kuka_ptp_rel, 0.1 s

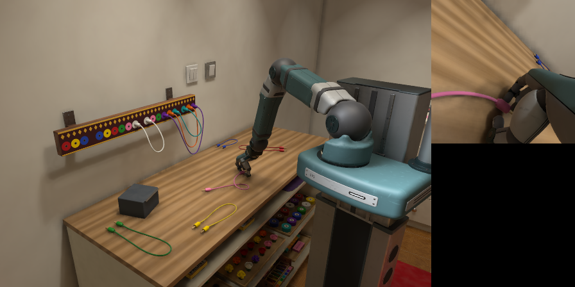R joints 107 69 92 -19 -10, -102 -575 799, -10 0 -99, -16 -99 1, 16, tips 17 25 106, 17 69 107, 6 43 73. Torso joints 757. Base. Camera 848 432 1506, -57 -74 -37, -79 61 0

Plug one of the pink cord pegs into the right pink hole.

PTP_REL {A1 -0.03, A2 -0.21, A3 0.17, A4 0.03, A5 0.02}
GRIP(16.2)
